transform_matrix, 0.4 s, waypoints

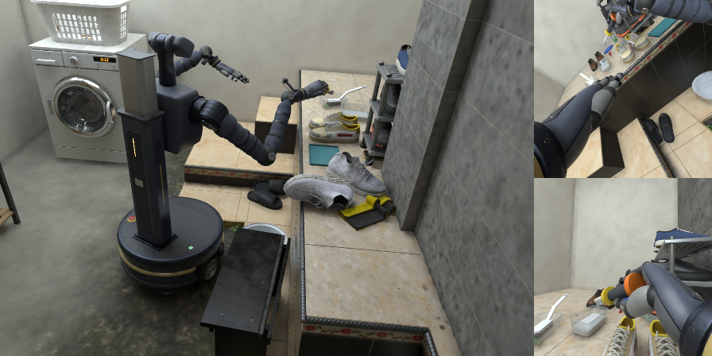R 681 -458 898, 90 -19 -40, 19 -64 74, 11, tips 15 33 124, 24 64 126, 6 54 124, -10 43 56, -22 41 51. L 605 65 816, 6 -19 -98, -32 93 -20, 30, tips 56 -104 74, 27 -144 97, 4 -153 102, -18 -145 97, -40 -123 85. Base. Camera -1171 -1169 1564, 75 40 -53, 51 -86 6
right matrix: 0.394 0.193 0.899 0.681 0.745 -0.639 -0.190 -0.458 0.538 0.745 -0.395 0.898; gripper: 0.011; thumb: 0.015 0.033 0.124; index: 0.024 0.064 0.126; middle: 0.006 0.054 0.124; ring: -0.010 0.043 0.056; little: -0.022 0.041 0.051
left matrix: -0.946 -0.318 0.062 0.605 -0.324 0.927 -0.189 0.065 0.002 -0.199 -0.980 0.816; gripper: 0.030; thumb: 0.056 -0.104 0.074; index: 0.027 -0.144 0.097; middle: 0.004 -0.153 0.102; ring: -0.018 -0.145 0.097; little: -0.040 -0.123 0.085
base: 0.000 0.000 0.000

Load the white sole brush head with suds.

right matrix: 0.393 0.192 0.899 0.680 0.745 -0.639 -0.190 -0.458 0.538 0.745 -0.395 0.898; gripper: 0.000; thumb: 0.022 0.064 0.109; index: 0.019 0.033 0.111; middle: 0.006 0.052 0.123; ring: -0.011 0.042 0.056
left matrix: -0.946 -0.318 0.062 0.605 -0.324 0.927 -0.189 0.065 0.002 -0.199 -0.980 0.817; middle: 0.004 -0.154 0.102; little: -0.040 -0.122 0.085
base: -0.003 0.000 0.000
